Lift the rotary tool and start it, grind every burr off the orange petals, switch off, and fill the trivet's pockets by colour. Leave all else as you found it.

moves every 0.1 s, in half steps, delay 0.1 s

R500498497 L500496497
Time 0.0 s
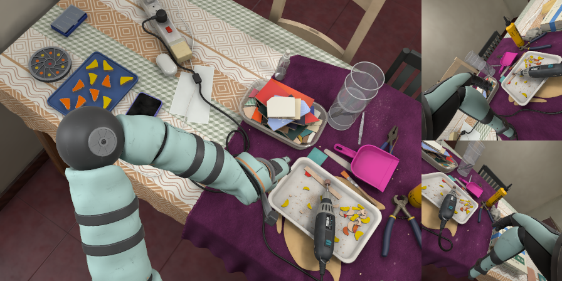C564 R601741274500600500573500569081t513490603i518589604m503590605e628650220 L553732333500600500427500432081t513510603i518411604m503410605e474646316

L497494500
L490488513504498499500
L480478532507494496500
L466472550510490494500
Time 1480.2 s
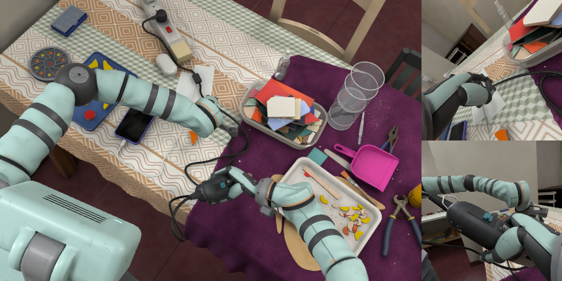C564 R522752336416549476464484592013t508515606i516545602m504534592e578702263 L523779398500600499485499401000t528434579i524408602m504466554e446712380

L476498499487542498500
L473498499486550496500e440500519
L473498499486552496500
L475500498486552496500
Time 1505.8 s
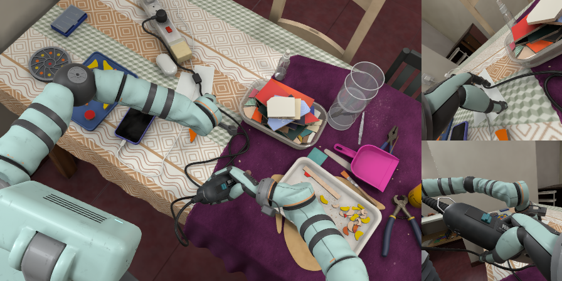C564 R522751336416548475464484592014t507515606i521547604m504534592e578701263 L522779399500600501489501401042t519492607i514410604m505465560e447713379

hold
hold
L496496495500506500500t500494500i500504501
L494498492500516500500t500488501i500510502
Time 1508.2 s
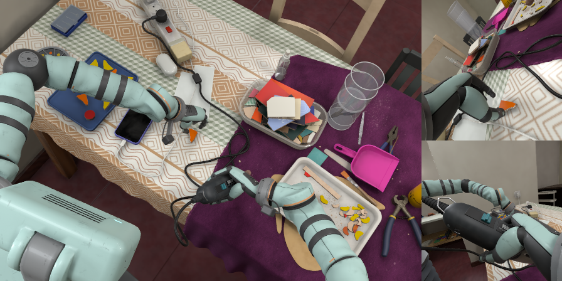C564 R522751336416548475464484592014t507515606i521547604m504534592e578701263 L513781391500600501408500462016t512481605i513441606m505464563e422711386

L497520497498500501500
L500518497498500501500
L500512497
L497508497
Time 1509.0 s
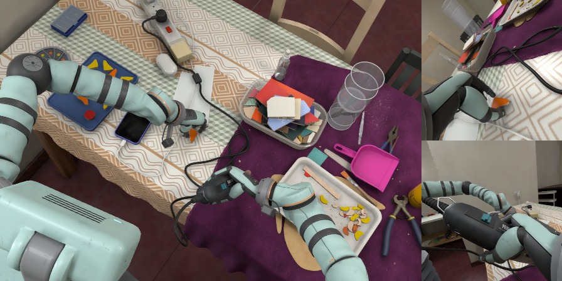C564 R522751336416548475464484592014t507515606i521547604m504534592e578701263 L513787391500600499407500463016t512481605i513440606m505464563e423714385

hold
Lt500494500i500507500
Lt500498499i500503499
Lt500496498i501506498m500500498
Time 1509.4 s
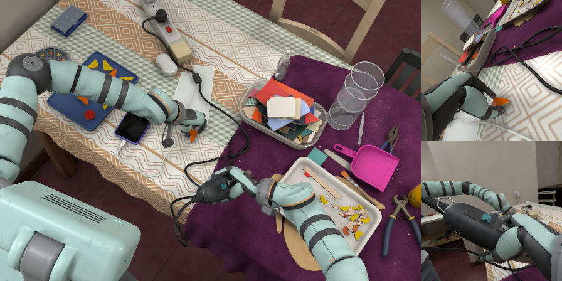C564 R522751336416548475464484592014t507515606i521547604m504534592e578701263 L513787391500600499407500463010t513476605i513444606m505464563e423714385

Lt500495498m500500497
Lt501493499i501506499
Lm500500497
hold
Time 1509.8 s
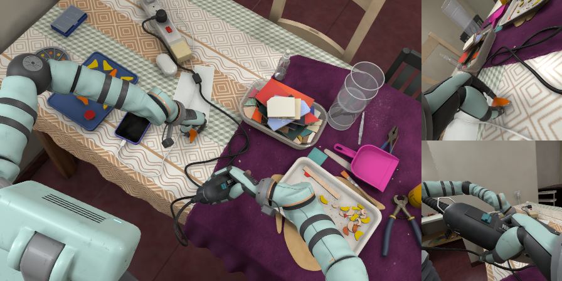C564 R522751336416548475464484592014t507515606i521547604m504534592e578701263 L513787391500600499407500463009t513476605i513445606m505463560e423714385

hold
hold
hold
hold
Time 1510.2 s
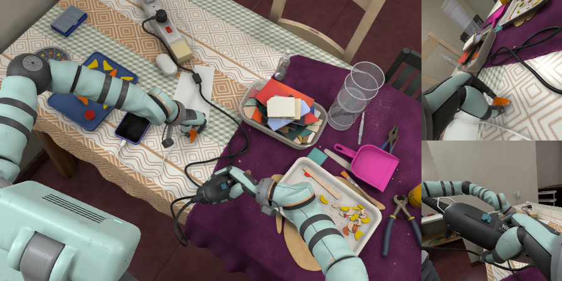C564 R522751336416548475464484592014t507515606i521547604m504534592e578701263 L513787391500600499407500463009t513476605i513445606m505463558e423714385

hold
L500496497500506500500
L499494496500514500500
L498494494500528500500
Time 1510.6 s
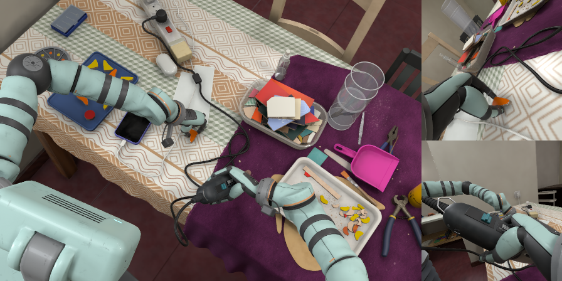C564 R522751336416548475464484592014t507515606i521547604m504534592e578701263 L513787391500600499406500466009t513476605i513445606m505463558e423714385

L499496493500542500500
L502496493502552499500
L501494492502556499500
L501496492502558499500
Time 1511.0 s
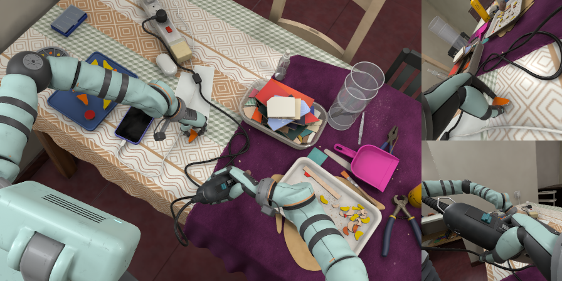C564 R522751336416548475464484592014t507515606i521547604m504534592e578701263 L514787390500600500400500498009t513476605i513445606m505463558e423713385

L501496492500560500500t500494498i500507498m500500499
L498496491500560500500m500500498
L499496490500560500500
L499498490500558500500
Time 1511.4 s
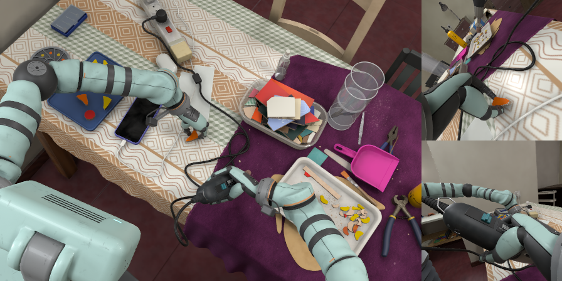C564 R522751336416548475464484592014t507515606i521547604m504534592e578701263 L514787389500600500407500536009t513476605i513446606m505463557e425720384

L499498490500558500500
L501496492500558500500
L501496492500558500500
L501496492503558500500
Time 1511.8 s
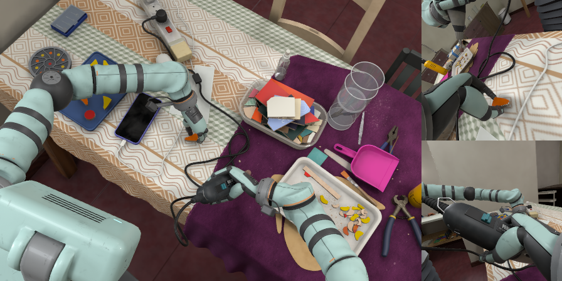C564 R522751336416548475464484592014t507515606i521547604m504534592e578701263 L514787387500600500431500573009t513476604i513446606m506463556e434725382

L499496490503558500500
L499496490501556502500e571518466
L499496493501550502500e568520463
L496500493501534502500
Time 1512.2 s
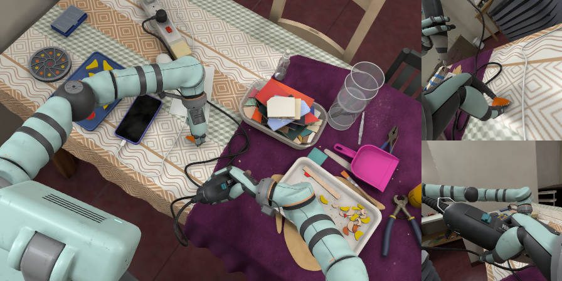C564 R522751336416548475464484592014t507515606i521547604m504534592e578701263 L515787386501600500469500595009t513476604i513446606m506463556e446728377

L496500495501518502500
L495498497501508502500
hold
hold
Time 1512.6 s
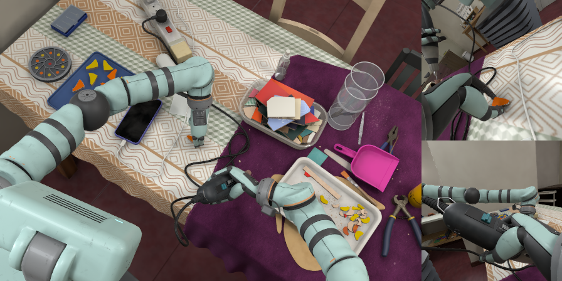C564 R522751336416548475464484592014t507515606i521547604m504534592e578701263 L515787386500600500486500599009t513476604i513446605m506463556e453729373

L497496497
Lt501495499i501504499
Lt500498500i500501500
Lt500501500i500499500
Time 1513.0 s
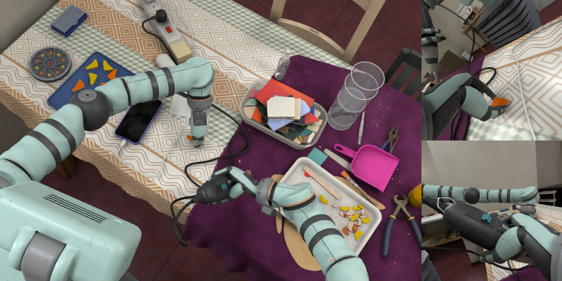C564 R522751336416548475464484592014t507515606i521547604m504534592e578701263 L515787386500600500486500599009t513476604i513446606m506463556e453729373

Lt500501500i500499500
Lt500502500i500498500
Lt500503500i500498500
Lt500505500i500494500m500500501
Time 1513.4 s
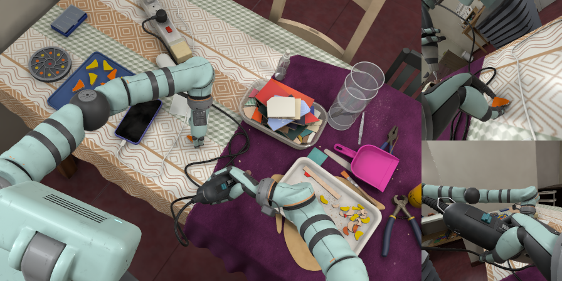C564 R522751336416548475464484592014t507515606i521547604m504534592e578701263 L515787386500600500486500599012t512478605i513444606m505463556e453729373

Lt500504500i500493500m500501503
hold
Li500496499m500500504
Li500500499m500499503
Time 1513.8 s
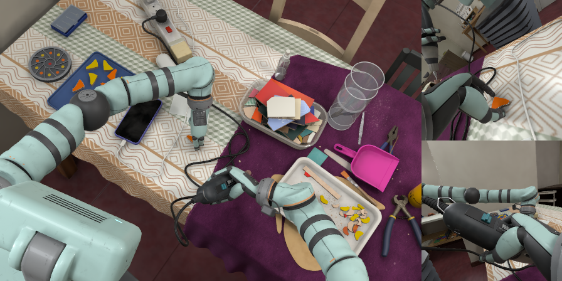C564 R522751336416548475464484592014t507515606i521547604m504534592e578701263 L515787386500600500486500599019t512482605i513437606m505464559e453729373

Li500502500
hold
Lm500500501
hold
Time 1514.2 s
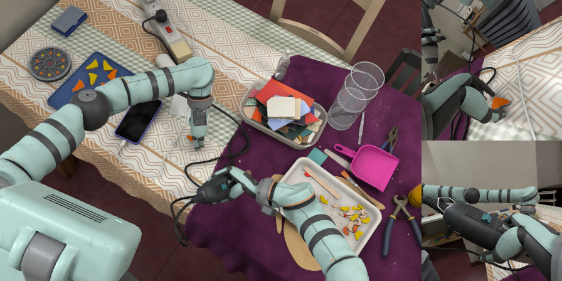C564 R522751336416548475464484592014t507515606i521547604m504534592e578701263 L515787386500600500486500599019t512482605i513438605m505463562e453729373

hold
hold
hold
hold
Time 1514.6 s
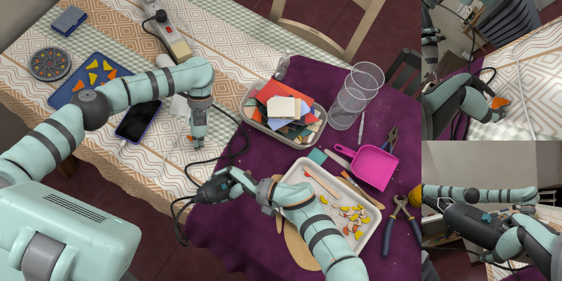C564 R522751336416548475464484592014t507515606i521547604m504534592e578701263 L515787386500600500486500599019t512482605i513439605m505464562e453729373

L495496497
hold
hold
hold
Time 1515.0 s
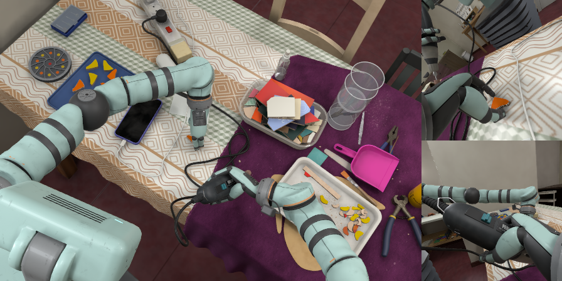C564 R522751336416548475464484592014t507515606i521547604m504534592e578701263 L515787386500600500486500599019t512482605i513439605m505464562e452729374

L497486497
L496478495
L496474495
L497474497
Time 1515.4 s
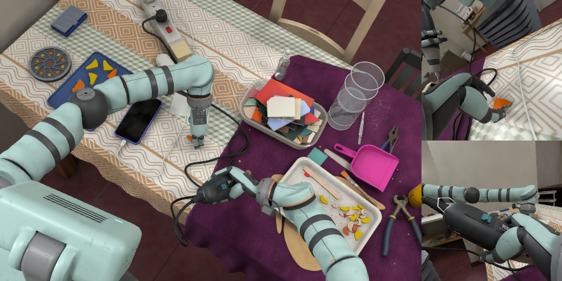C564 R522751336416548475464484592014t507515606i521547604m504534592e578701263 L514785386500600501486499599019t512482605i513439605m505464562e452728374

L497482497
hold
hold
Lt501500500
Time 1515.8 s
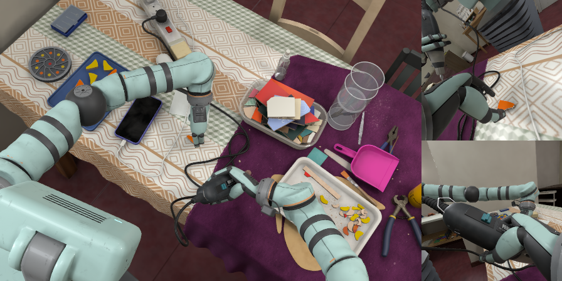C564 R522751336416548475464484592014t507515606i521547604m504534592e578701263 L514782385500600500486500599019t512482605i513439605m505464562e451727375

Lt513495500i500491500m500500505
Lt534479494i501472497m498491527
Lt542461481i505455487m497455543
Lt531449468i508454478m498418524
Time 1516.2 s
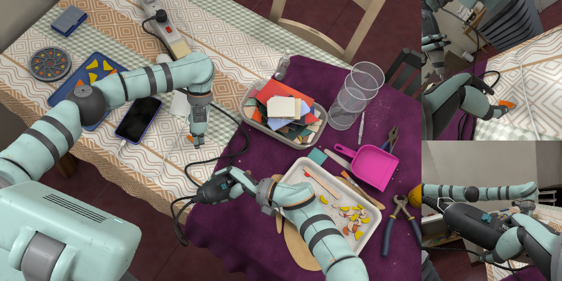C564 R522751336416548475464484592014t507515606i521547604m504534592e578701263 L514782385500600500486500599019t527477605i513428606m505464571e451727375

Lt502447462i507472483m500418495
Lt490465474i505488491
Lt489485490i503494495m501489493
Lt494498501i502500500m501507505
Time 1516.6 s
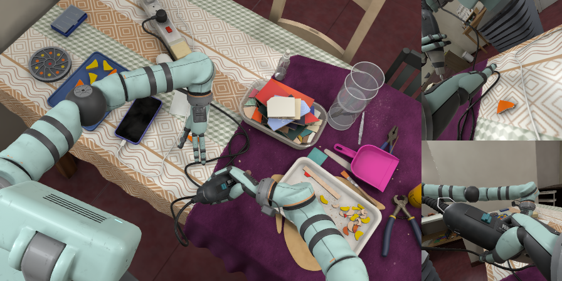C564 R522751336416548475464484592014t507515606i521547604m504534592e578701263 L514782385500600500486500599024t552416564i521384586m503375589e451727375

Lt495505508i502508507m500546517
Lt491511512i502517514m501581494
Lt484516512i502521514m501577460
Lt481514508m498543449
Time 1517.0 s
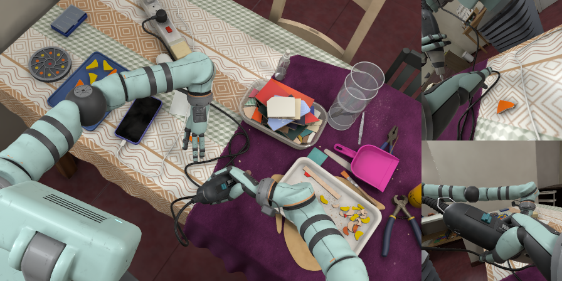C564 R522751336416548475464484592014t507515606i521547604m504534592e578701263 L514782385500600500486500599000t545420571i523390592m507423606e451727375

Lt487509505m499510466
Lt494504501i500504502m501501491
Lt499502501m500500496
Lt500502500
